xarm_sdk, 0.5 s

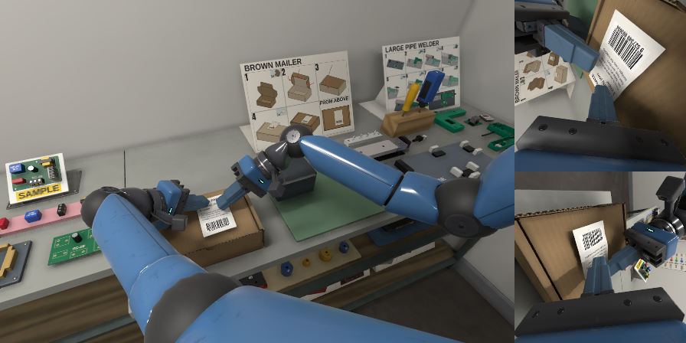R 581 31 104, 29 75 -60, 21 56 80, 0. L 629 61 89, 6 -83 -56, -3 56 -83, 0. Base. Camera 215 248 566, 56 -50 -66, -66 -75 1
right.set_servo_cartesian([580.7, 30.7, 103.6, 126.7, 0.3, 158.9])
right.set_gripper_position(0)
left.set_servo_cartesian([628.7, 61.1, 89.0, -124.1, 0.5, -175.9])
left.set_gripper_position(0)
base.move(0.0, 0.0, 0.0)

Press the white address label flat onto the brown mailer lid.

right.set_servo_cartesian([583.8, 41.9, 84.1, 126.9, 0.1, 158.9])
left.set_servo_cartesian([627.8, 60.6, 80.8, -124.9, 0.0, -175.8])
